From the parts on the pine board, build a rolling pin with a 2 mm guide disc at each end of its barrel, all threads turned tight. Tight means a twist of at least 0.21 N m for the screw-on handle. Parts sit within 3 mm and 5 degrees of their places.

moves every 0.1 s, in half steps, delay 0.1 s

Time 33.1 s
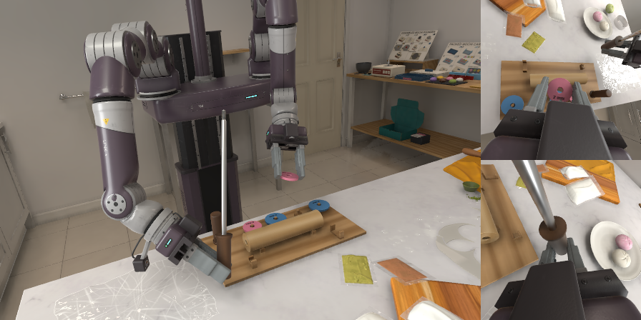C522 R488603371577560476500463407025e442504414 L525581427490568427403478492048e530472471

L470400462478542505500
L470400462476544501500
L469400463476546497500
L471402464475548491500
L473408468474548485500
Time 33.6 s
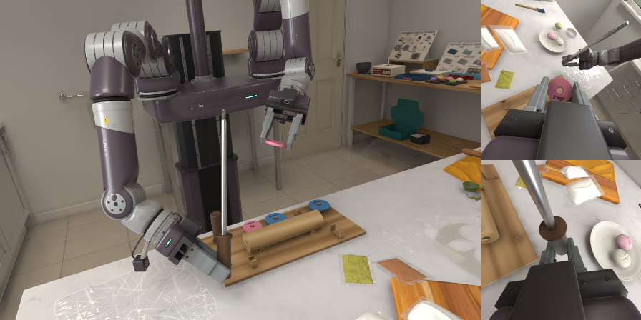C522 R488603371577560476500463407025e442504414 L516554416460553425409479534048e536458481

L474412469474546481500
L471418472476544478500
L467426474476542475500
L460438474477542473500
L451452476478542474500
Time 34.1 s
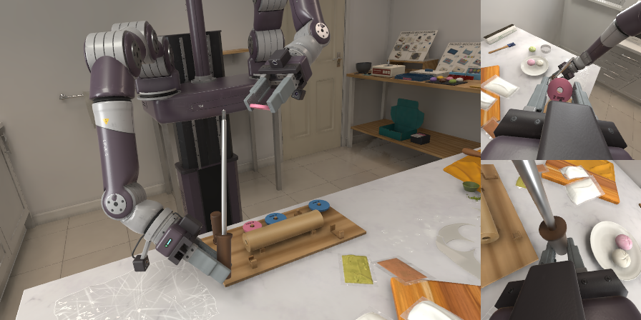C522 R488603371577560476500463407025e442504414 L507530406438548437433511574048e534449487

L445470479483540475500
L443486485486536477500
L448494488489526484500
L459496490493516488500
L478496498496508495500
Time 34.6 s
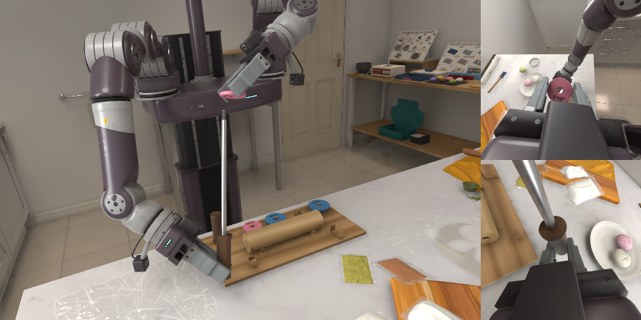C522 R488603371576560476500463407025e442504414 L493525400431554452464532588048e529451483

L493496503
hold
L502498504500500500500
hold
hold
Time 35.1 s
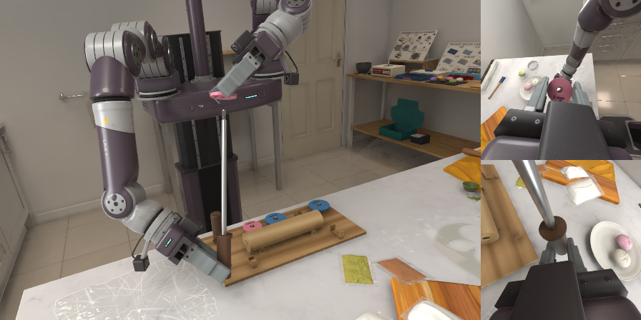C522 R488603372577560476500463407025e442504414 L491525400431555453466533588048e528451482

L500512500
L500524496498498499500
L499526494
L499520494498500499500
L500518496
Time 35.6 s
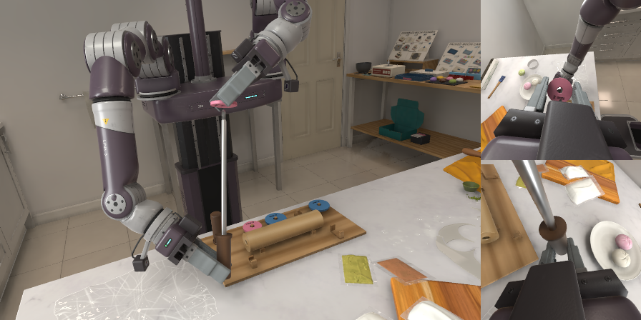C522 R488603371577560476500463407025e442504414 L490529399431555452466534588048e528453480

L500518496
L500518496
L499520494
L498524492
L498534489
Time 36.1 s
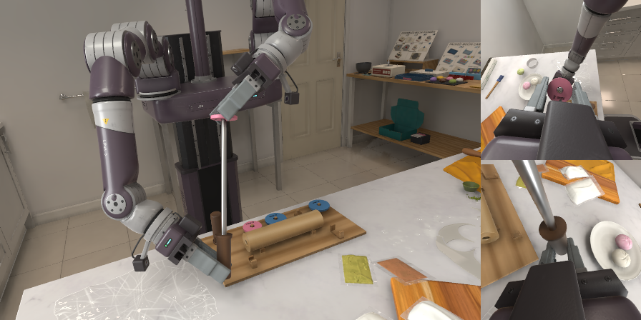C522 R488603371577560476500463407025e442504414 L490535396431555452466534588048e528459475

L496550483
L495566478
L494572472
L494574472
L494574472
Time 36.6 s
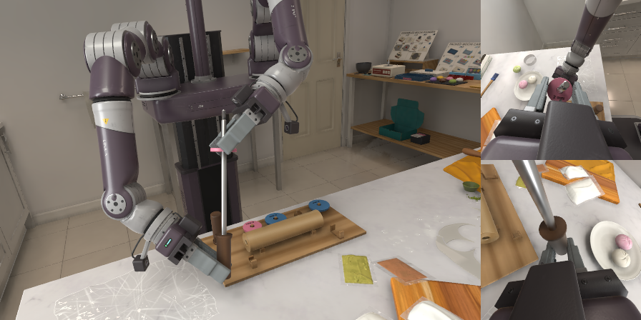C522 R488603371576560476500463407025e442504414 L488550390431555453467534588048e527470467

L494572472
L494572472498498499500
L494572472
L495570475
L495566475
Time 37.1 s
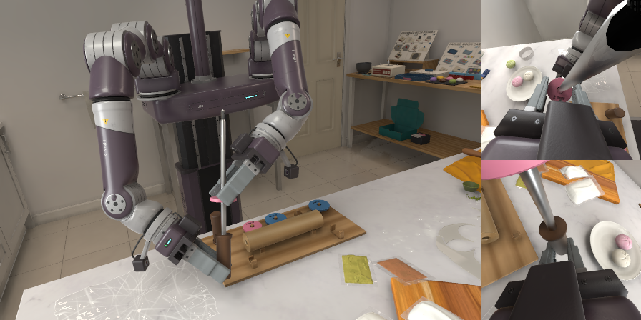C522 R488603371576560476500463407025e442504414 L486571381431555453467534588048e526490458

L496550481
L498530489
L499512497
L501502503
hold
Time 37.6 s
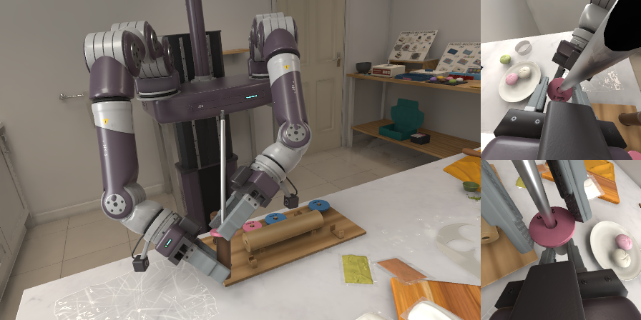C522 R488603371577560476500463407025e442504414 L485583376432555452466534588048e525504456

hold
L501496503500500500518
hold
hold
L501498506
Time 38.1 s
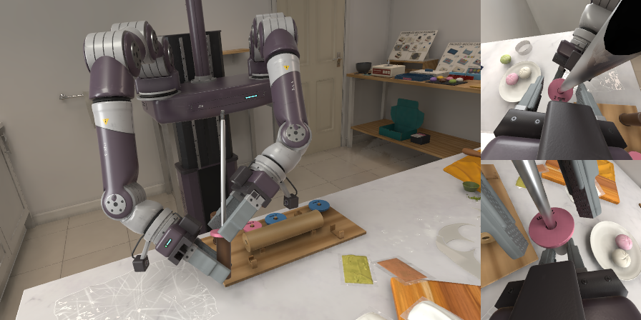C522 R488603371577560476500463407025e442504414 L485583376432555452466534588066e525504456

L505496508
L524488515
L541480524499496502500
L545478522498480511500
L538480515496462517500
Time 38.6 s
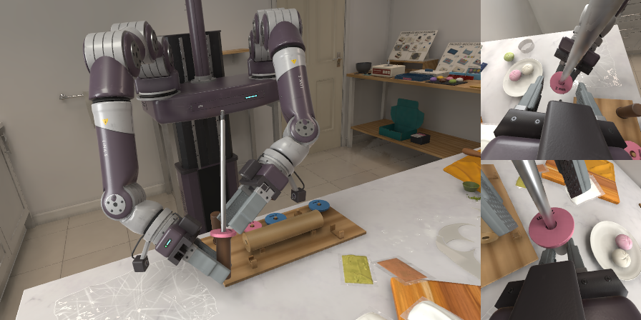C522 R488603371577560476500463407025e442504414 L491580379433554449463534586066e528500456

L533484507494450513500
L530488505494442506500
L532492506497440498500
L536494511499440490500
L537496517505442489500
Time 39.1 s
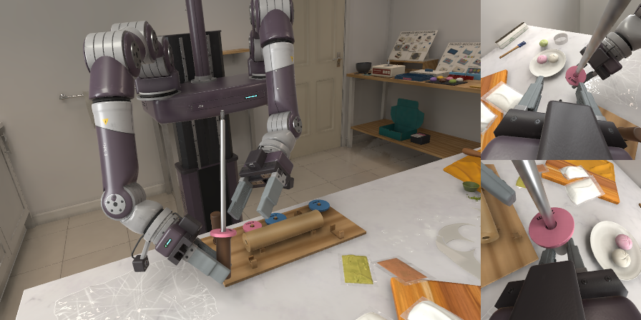C522 R488603371577560476500463407025e442504414 L501577381467547418422535552066e522489462

L539498520509442489500
L539502525516440494500
L534506529521440501500
L529508533525440513500
L527512536524440525500
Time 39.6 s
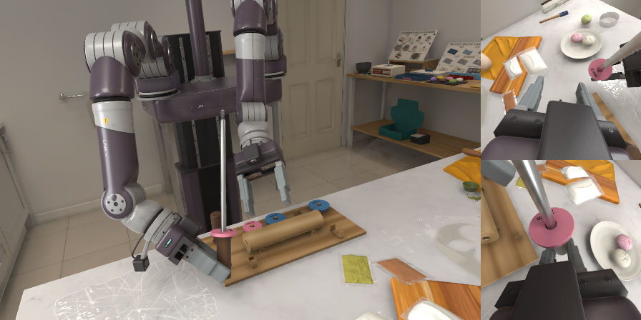C522 R488603371577560476500463407025e442504414 L510578386509559420406533514066e512484466

L521514537522442536500
L514516537520444543500
L511518535516446549500
L507518533514446552500
L507516530510446554500
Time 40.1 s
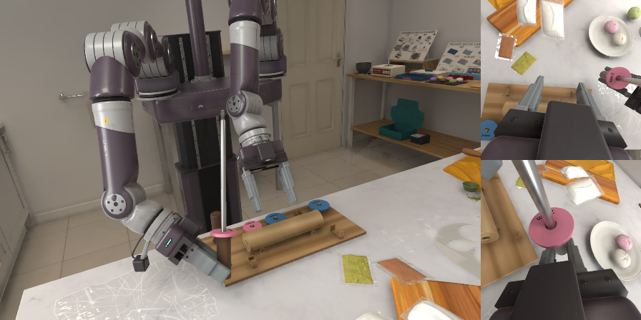C522 R488603371577560476500463407025e442504414 L514583395519579441406497466066e510479466

L507516530509448556500
L504514531509452556500
L502512527511456557500
L502512527515458557500
L502512527519458555500
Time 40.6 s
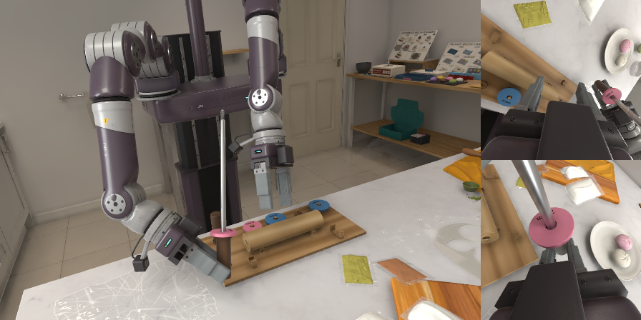C522 R488603372577560476500463407025e442504414 L515588403495590456448460424066e521478467

L502512527525458554500
L500510526526458552500
L500510526529456552500
L500508526529456552500
L502508527530458550500
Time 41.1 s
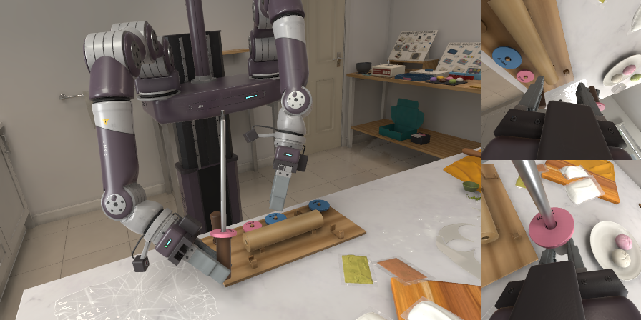C522 R488603371577560476500463407025e442504414 L515591408468590470498467405066e529479463

L501508524531460548500
L501506520529464544500
L501504517524470537500
L502500511513484520500
L501498506503496507500
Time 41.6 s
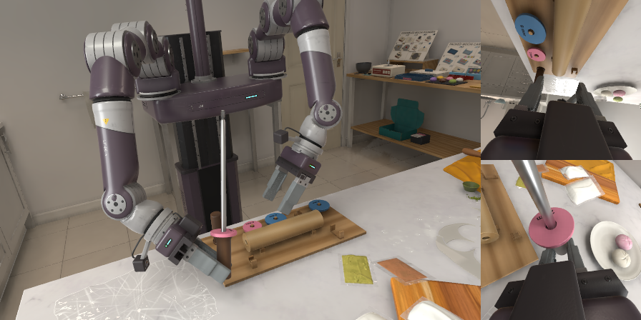C522 R488603371577560476500463407025e442504414 L515593413444579477537499407066e540486461

hold
L500500504500500500500
hold
hold
L493518503500500500488
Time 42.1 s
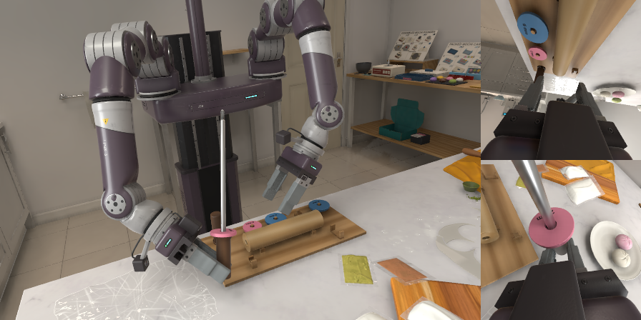C522 R488603371577560476500463407025e442504414 L515593413443579477538500407066e541487461

L487540501
L486550500
L486552500
L487548501
L492544502
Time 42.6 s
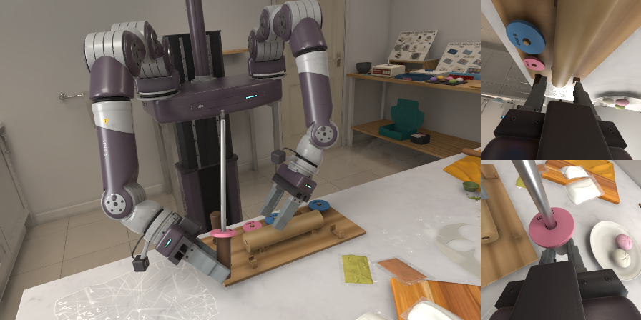C522 R488603371576560476500463407025e442504414 L511604413443579477538501407054e539496458

L496538502497500501500
L498532503
L501520503
hold
hold
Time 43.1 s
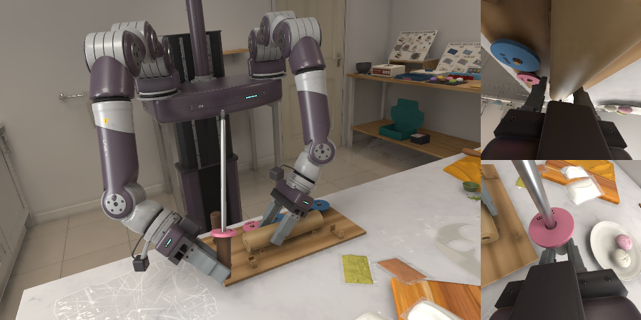C522 R488603371577560476500463407025e442504414 L510613412442578477538500407054e539506457

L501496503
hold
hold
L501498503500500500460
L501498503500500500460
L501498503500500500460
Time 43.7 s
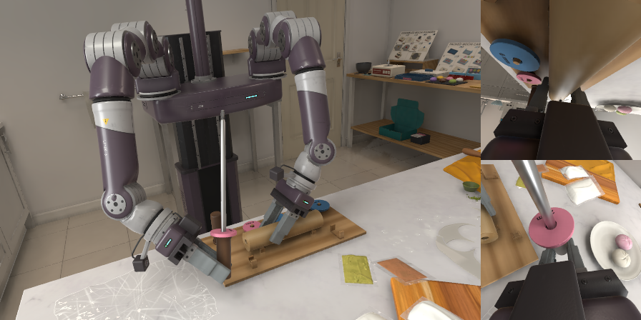C522 R488603371577560476500463407025e442504414 L510613412443579477538500407044e539506457

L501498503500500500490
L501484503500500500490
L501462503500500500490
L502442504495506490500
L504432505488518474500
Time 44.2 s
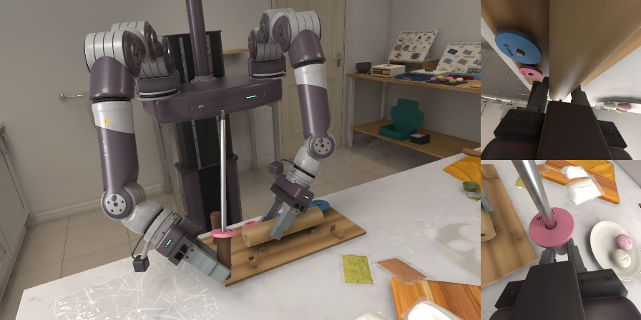C522 R488603371577560476500463407025e442504414 L510606412445580476536497407045e538498458

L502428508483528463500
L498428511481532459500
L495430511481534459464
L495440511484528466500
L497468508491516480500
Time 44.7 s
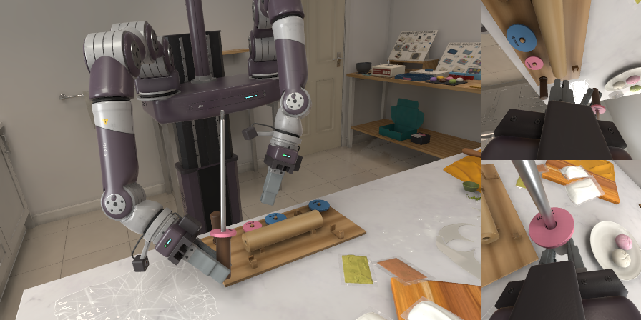C522 R488603371577560476500463407025e442504414 L510589413466590473508475404000e529479463

hold
hold
L503506502503494507540
L503514502506490513540
L503522502509486520540
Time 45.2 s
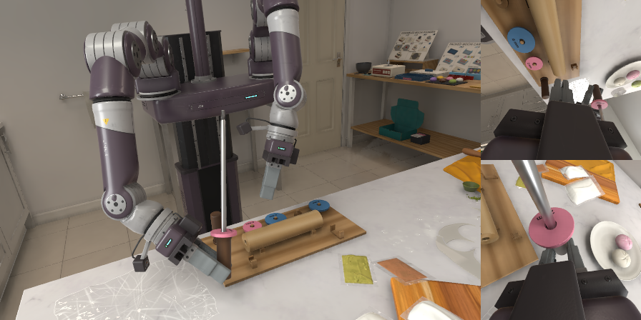C522 R488603371577560476500463407025e442504414 L510588413468591473506474404019e527475465

L503526502511482524520
L504528500512480526500
L506530502512480526500
L506530502512480526500
L504530500513482525500
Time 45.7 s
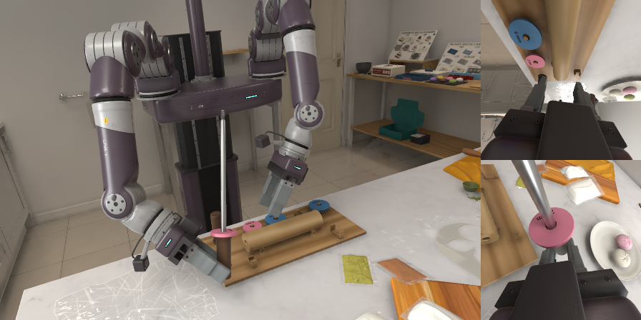C522 R488603371576560476500463407025e442504414 L511596413452585477527489404054e534485461

L501536498509484520500
L498544499506488516500
L497544501
L497540501
L497536501498498499500
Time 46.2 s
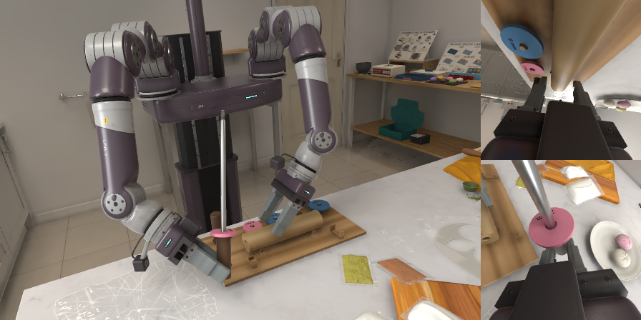C522 R488603371576560476500463407025e442504414 L511607412443579477537500407054e539499458

L496530502
L498518503
hold
hold
hold
L501498503500500500460
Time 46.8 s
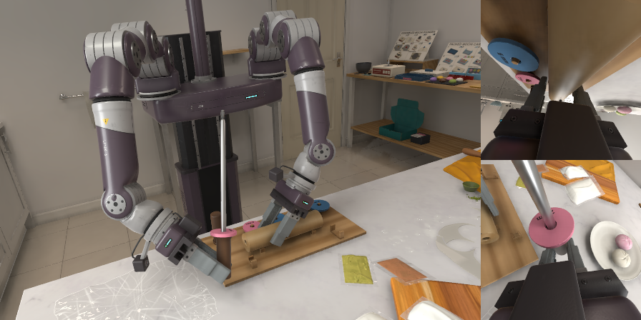C522 R488603371577560476500463407025e442504414 L510613412443579476538500408054e538506457

L501498503500500500460
L501498503499500502460
L501498503499500502490
L501498503500500500490
L501498503500500500490
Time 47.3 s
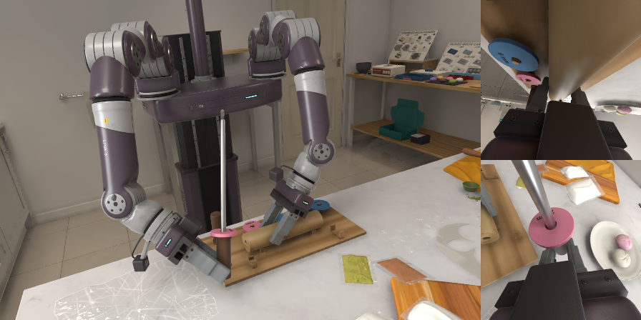C522 R488603371577560476500463407025e442504414 L510613412443579477538500408044e538506457

hold
hold
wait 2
L501472503
L502448504498502499500
L504434505492512483500
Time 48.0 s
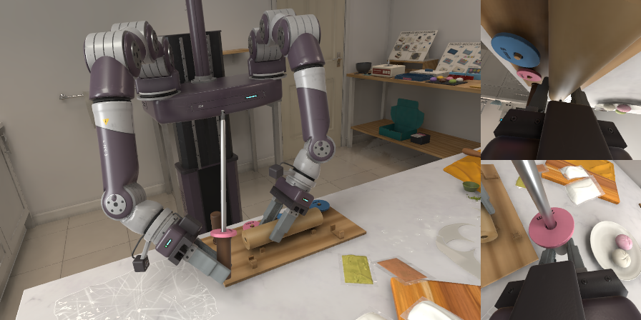C522 R488603371577560476500463407025e442504414 L510610412443579476538500408044e538504457

L504428505486524467500
L500424507481530459500
L499426509479532458500
L495426511479534458500
L491426513478534460500
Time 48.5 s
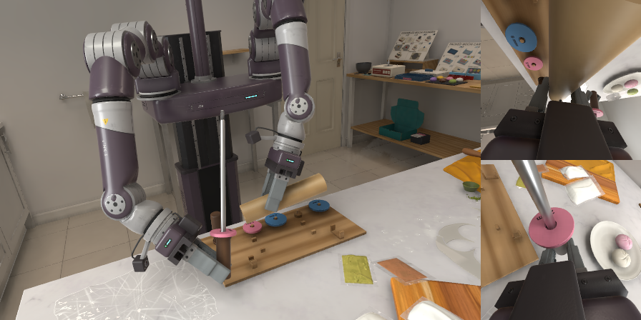C522 R488603371577560476500463407025e442504414 L510591413464590473512476404044e531481462

L490428515478534460500
L490428515477536462500
L488430516475536460500
L488430516475534460500
L488428516477534462500
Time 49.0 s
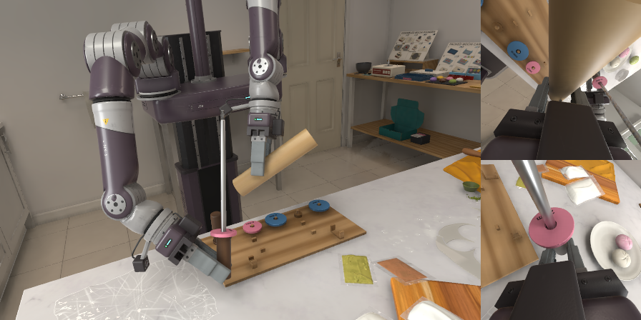C522 R488603371577560476500463407025e442504414 L507572415488591461470459414044e520462475

L488428516478534460500
L486428515479534458500
L486426515479534458500
L486424515478534460500
L486422515475532460500
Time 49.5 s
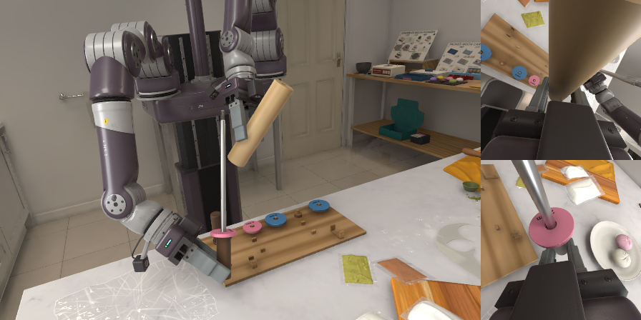C522 R488603371577560476500463407025e442504414 L503552419505583444431463438044e512448488

L483420515473532461500
L481416514471532464500
L479414510467532467500
L478412505465530470500
L478414490461528475500
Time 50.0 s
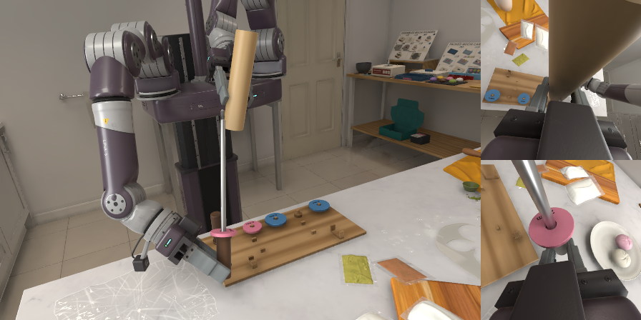C522 R488603372577560476500463407025e442504414 L498530421510561421407478472044e510440503

L481418474460526481500
L489438455464520486500
L495462445469514489500
L498478444477510492500
L501486453484506495500
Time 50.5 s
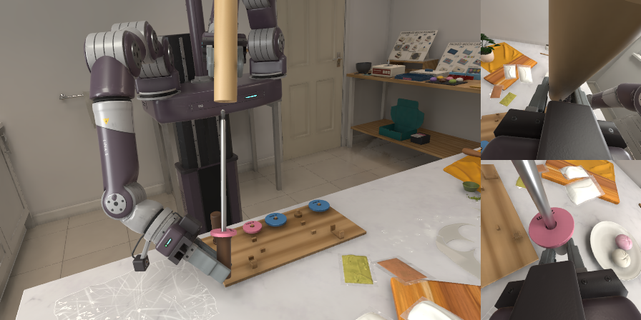C522 R488603371576560476500463407025e442504414 L494514410500532405401488496044e511440504

L503492476
L502496497
hold
hold
hold
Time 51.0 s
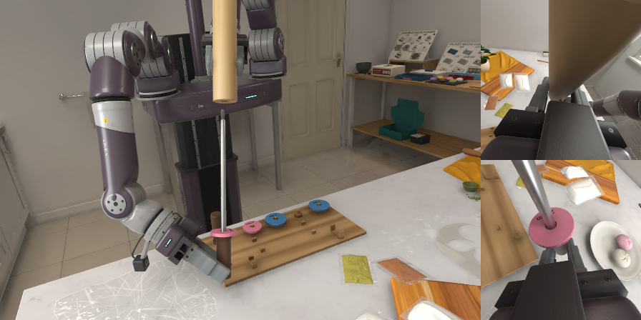C522 R488602372577560476500463407025e442504414 L494513405499527404401490498044e510442499

hold
L496504495
L492512490
L494516491
L496516495
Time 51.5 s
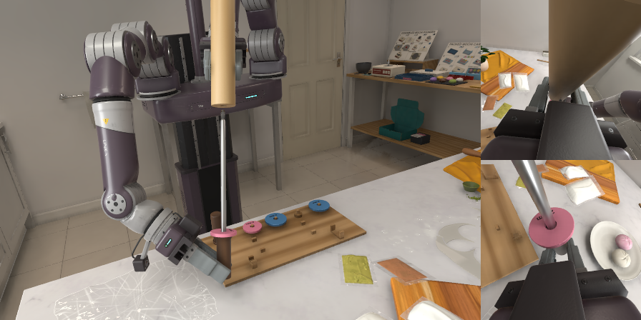C522 R488603371577560476500463407025e442504414 L493516403499527404401490498044e509444496

L499516497
L499516497
L499518497
L499518497
L500524493
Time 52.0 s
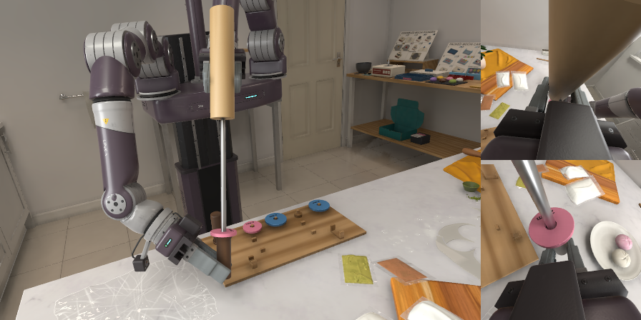C522 R488603371576560476500463407025e442504414 L492521401499527404401489498044e507447492

L499534487
L495552482
L495564478
L495570475
L495570475
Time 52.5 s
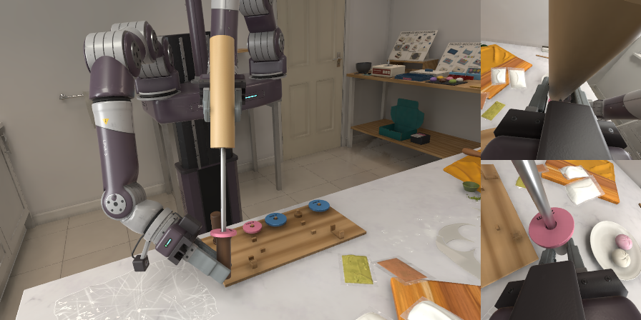C522 R488603371576560476500463407025e442504414 L491535395500527404401489497044e504456483

L493570477
L495568478
L496568476
L495568475
L493566477
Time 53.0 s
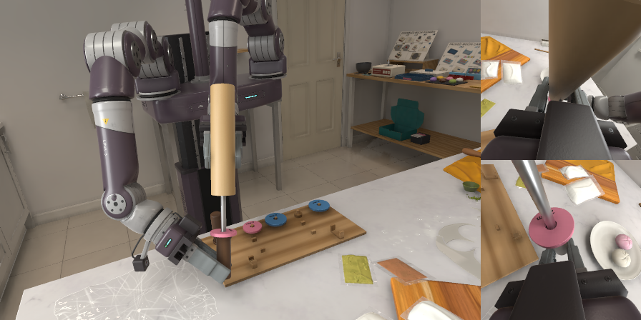C522 R488603371576560476500463407025e442504414 L489557386500527404401489497044e500478469

L494560480
L497544486
L497528493
L500512500
hold
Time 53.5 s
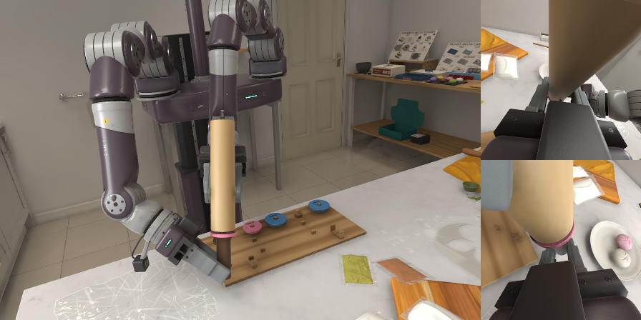C522 R488603371577560476500463407025e442504414 L488568382499527404401489498044e499489465

L501496503
hold
L501498503498500499522
hold
hold
hold
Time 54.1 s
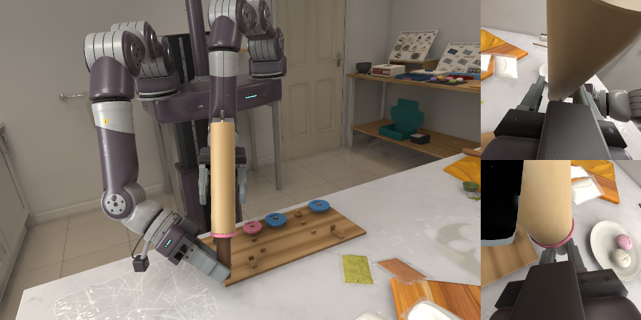C522 R488603371576560476500463407025e442504414 L488568381499527404401490498066e498490465

hold
hold
L500498507
L500506526
L499516549502500501500
L501526569512496500500
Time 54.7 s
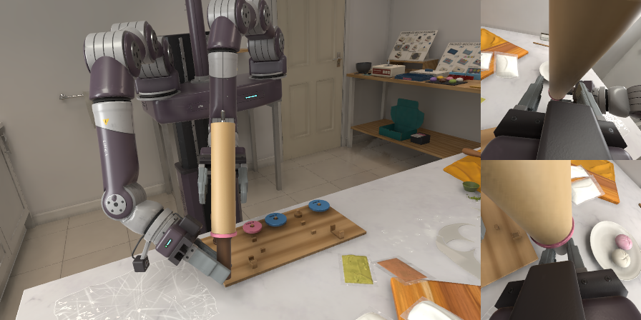C522 R488603371576560476500463407025e442504414 L488570387499528404401489498066e497490466

L503536580522492500500
L510546587530488498500
L519552588534484498500
L527556591536480499500
L533558590536476499500
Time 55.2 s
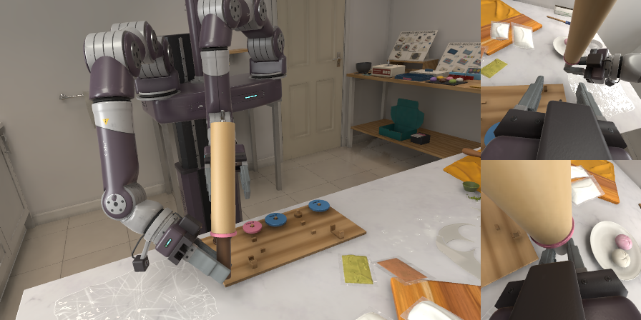C522 R488603371576560476500463407025e442504414 L490582407509549413401492486066e492486470

L534560591534476498500
L534556588533476500500
L529544573526478500500
L519532555519484500500
L511518531511492502500
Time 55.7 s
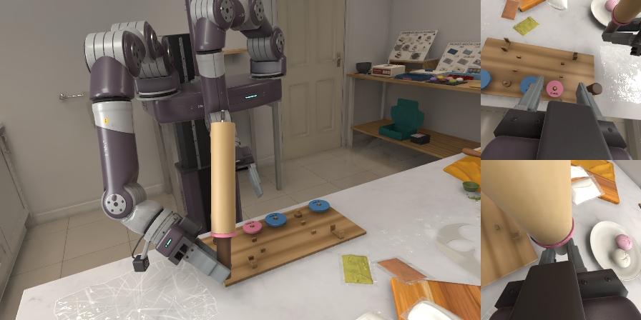C522 R488603371576560476500463407025e443504414 L498596428524571434406499465066e488486473

L506506513
hold
hold
hold
L503514495501500498488
L507532485
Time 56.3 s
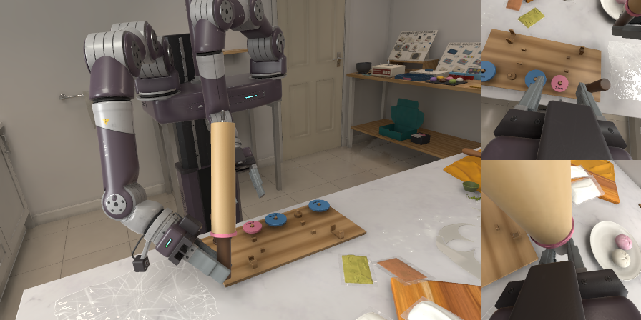C522 R488603371576560476500463407025e443504414 L499598430525573436407500463065e488487473

L509542479500498500500
L507546481
L506542487
L504536493
L502532497
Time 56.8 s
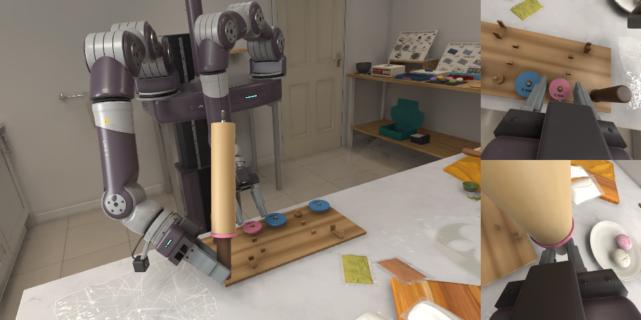C522 R488603371576560476500463407025e443504414 L501611424527573437408500462054e489500468

L503530499
L502516501
L502504501
hold
hold
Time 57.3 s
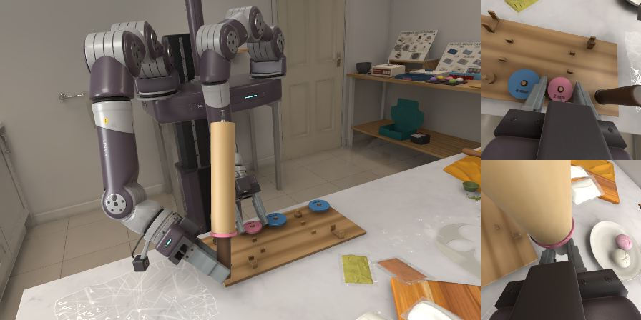C522 R488603371576560476500463407025e443504414 L501615424526573437408500462054e489504468

L502500504501500498460
L502500504501500498460
L502500504500500500490
L502500504500500500490
L502500504500500500490
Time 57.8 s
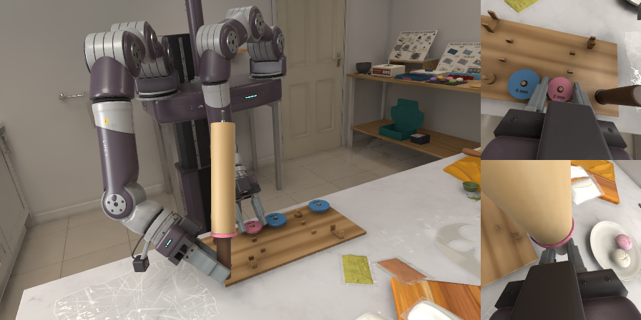C522 R488603371576560476500463407025e443504414 L501615424526573437408500462048e489504468

hold
L502496504
L502478504
L500452500
L497432501500504500500
L497418501498506499500
L492408497496508500500
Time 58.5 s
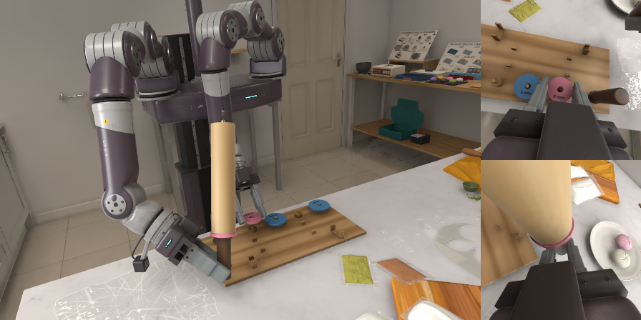C522 R488603371576560476500463407025e442504414 L501604423524573436407500464048e491491469

L488402492496510500500
L487400491494510501500
L487398491492510502500
L485396490489510502500
L485396490489510502500
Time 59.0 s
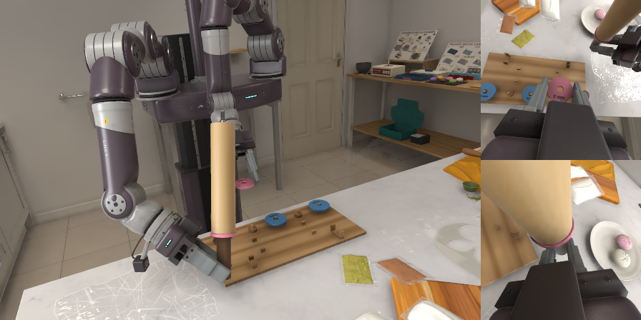C522 R488603371576560476500463407025e442504414 L497577421517569430404497473048e495468478

L485396490486512503500
L485396490486512503500
L485396490483510504500
L483396489483510504500
L485398486483510504500
